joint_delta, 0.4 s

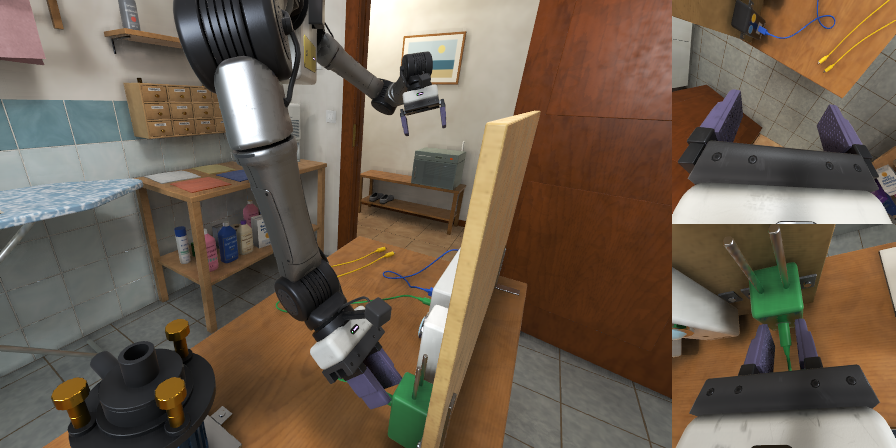R joints 26 71 -104 79 -43 -45 -18, 284 -633 90, 66 -38 -64, -49 -87 0, 28. L joints 56 25 -71 120 -125 87 -20, 422 -2 394, 19 -33 -92, -94 20 -27, 94. Torso joints 579. Base. Camera 232 -956 462, -6 93 -37, 100 7 3

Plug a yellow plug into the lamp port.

R492540499633526434425500 L500501500500500500500500
